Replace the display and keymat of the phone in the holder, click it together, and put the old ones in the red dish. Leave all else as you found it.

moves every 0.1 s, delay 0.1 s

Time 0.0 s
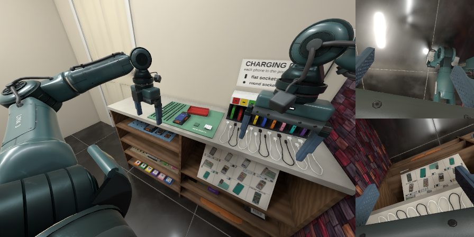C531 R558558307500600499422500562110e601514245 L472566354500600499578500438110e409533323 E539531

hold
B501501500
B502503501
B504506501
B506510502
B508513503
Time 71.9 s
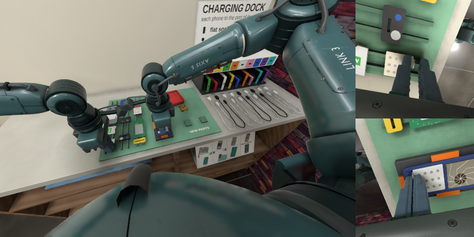C548 R488596316500600499470501595000e558514323 L443597300499600500528500404012e384519261 E485547

R501500500500500500512
hold
hold
hold
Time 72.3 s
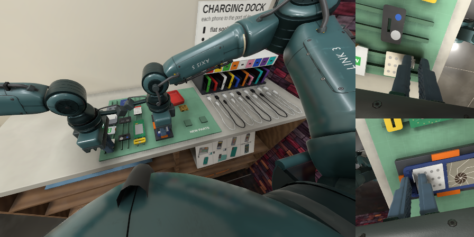C548 R488596316500600499470501595012e559514323 L443597300499600500528500404012e384519261 E485547

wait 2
R500490500
R499482503
R496485514e501494498
R493493527e496499500
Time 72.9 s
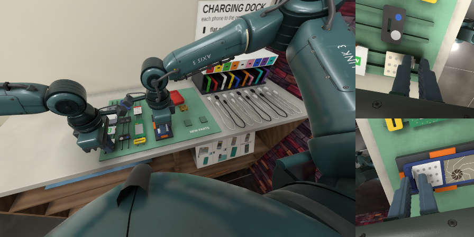C548 R488592316500600499470501595012e560513322 L443597300499600500528500404012e384519261 E485547

R490498538
R489500542
R491500535
R494500524
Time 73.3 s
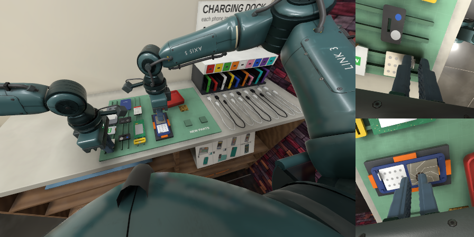C548 R484590331500600499470501595012e557515323 L443597300499600500528500404012e384519261 E485547

R497500512
R499500504
hold
hold
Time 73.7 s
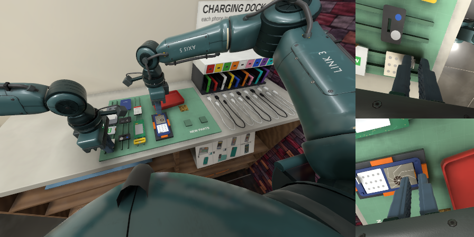C548 R482590338500600499470501595012e554517324 L443597300499600500528500404012e384519261 E485547

R499508501
R499515502501501500500
R499515501
R500510500
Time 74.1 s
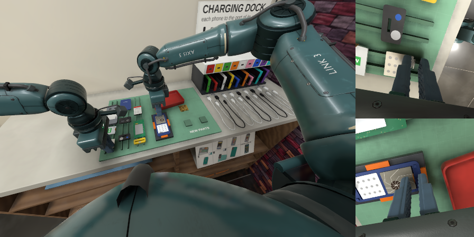C548 R482595338500600500471500596012e554518324 L443597300499600500528500404012e384519261 E485547

R500506500
R500502500
R500502500500500500488
hold
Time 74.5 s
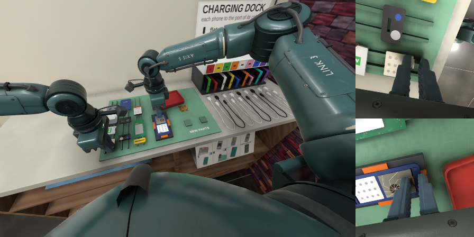C548 R482596338500600500471500596012e553520325 L443597300499600500528500404012e384519262 E485547

hold
hold
hold
hold
R500493500
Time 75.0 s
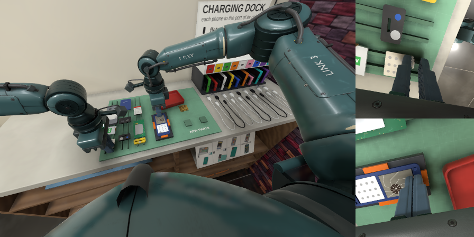C548 R482596338500600500471500596000e553519325 L443597300499600500528500404012e384520262 E485547

R502485501
R511487506
R521495512
R530500518500501500500
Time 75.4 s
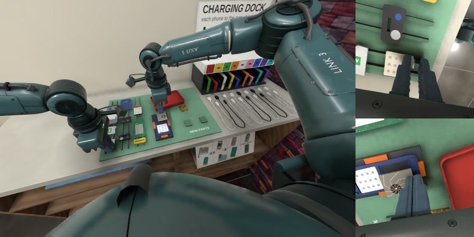C548 R485592340500600500471500596000e556518324 L443597300499600500528500404012e384519262 E485547

R532503519e525499498
R523512513e515504500
R510520506
R503520502
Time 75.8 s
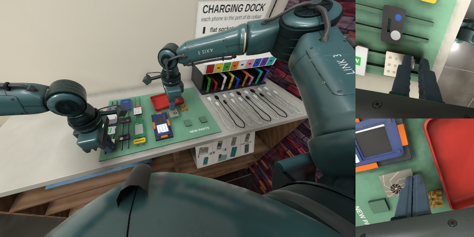C548 R495594346500600501472499596000e565519324 L443597300499600500528500404012e384519261 E485547

R501513501500501500512
R500507500
hold
hold
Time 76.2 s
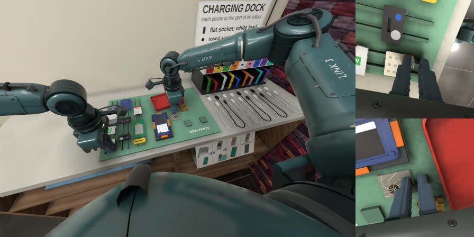C548 R496600347500600500472499596012e565522325 L443597300499600500528500404012e384519261 E485547

hold
hold
R501486498 L500486502500503500500
R506471498 L500474505500509500500
R524467497 L499480510500522500500
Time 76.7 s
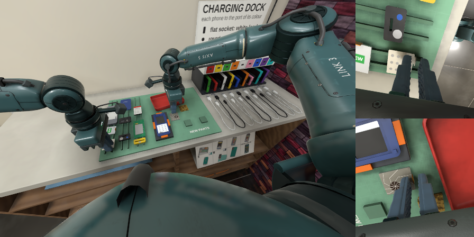C548 R497598347500600500472500596012e566521324 L443595300499600500526500404012e384519261 E485547

R544474495 L498493516500534500500
R556479494e553490480 L498499518500539500500e503503507
R559482493e554494476 L498500517500540500500e504503507
R557484493e551500474 L497501516500540500500e503504507
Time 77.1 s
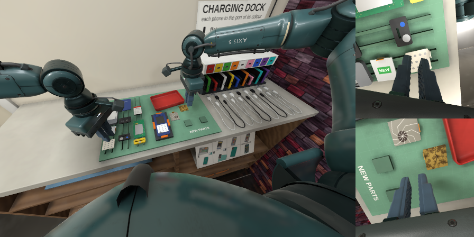C548 R516585345499600501472499596012e583515319 L442590308499600500475500403012e385519262 E485547

R552487494e545504474 L497501517500539499500e503505507
R540490495 L498500517501539499500e504504507
R527493496 L498500517501540500500
R514497499 L497500517501539500500
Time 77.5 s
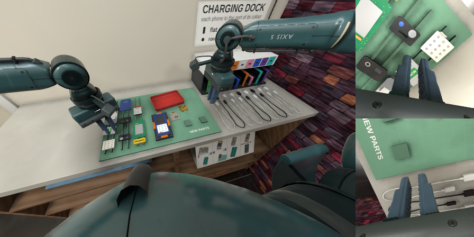C548 R536579343499600500472499596012e602516308 L441590315500600499425500434012e387520265 E485547

L497501516501536500500
R500500500 L498502512501527500500
L499504508500518500500
L500502504500509500500
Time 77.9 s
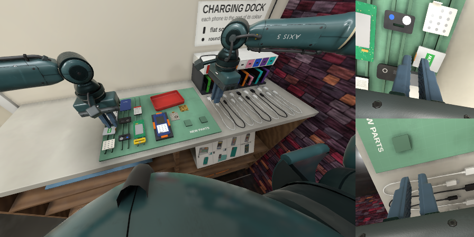C548 R539579342500600500472500596012e605517306 L440591321500600500403500475012e388524268 E485547

L500501501
hold
hold
L499509499e500500500
L499517497
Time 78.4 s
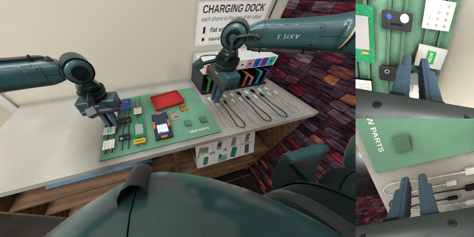C548 R538579342500600500472500596012e605517306 L440591321500600500402500480012e388524269 E485547

L500516497
L500511499
L500506500
hold
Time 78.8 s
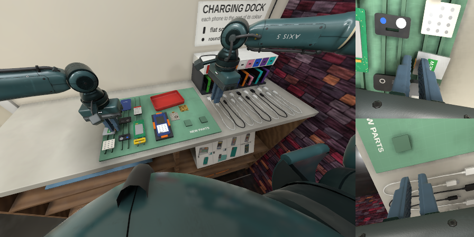C548 R538579342500600500472500596012e605517306 L439597321500600500402500480012e388526269 E485547

hold
L500503500500500500488
hold
hold
L501503499499500500500
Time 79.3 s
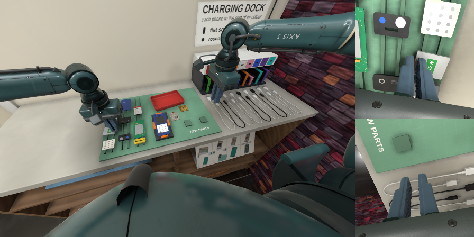C548 R538579342500600500472500596012e605517306 L439597321500600500402500480005e388526269 E485547

hold
hold
L503488501500497499500
L508475503499492499500
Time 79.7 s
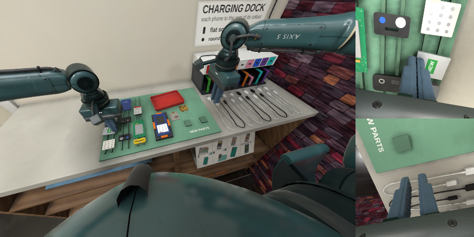C548 R538579342500600500472500596012e605517306 L439597321499600500402499480000e388526270 E485547

L520479509500479500500
L530492513500467500500e524489521
L534499515499462500500e529491524
L534499514499460500500e529493522
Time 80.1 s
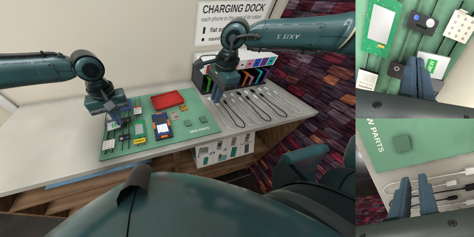C548 R538579342500600500472500596012e605517306 L447590324500600500412500452000e394522274 E485547

L533500514500460500500e529495520
L533500514500460500500e530496519
L533500514500460500500e530497517
L532500514500460500500e532497516
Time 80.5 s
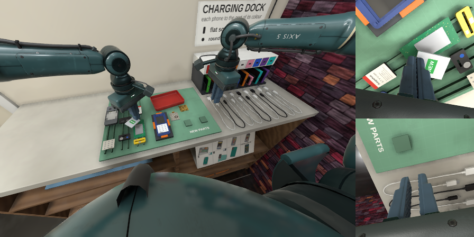C548 R538579342500600500472500596012e605517306 L462590331500600499455499411000e407520283 E485547

L532500514500462500500e532497514
L531499513500464500500e532499513
L525500510500472500500e525500509
L516501507500481500500e518500506
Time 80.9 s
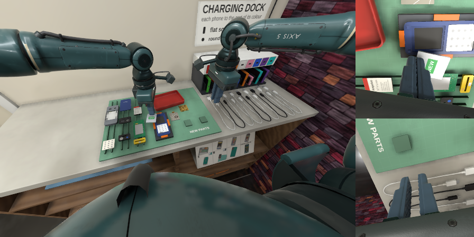C548 R538579342500600500472500596012e605517306 L476590337499600499511499401000e421518290 E485547

L509500504500490500500
hold
L501500501
hold
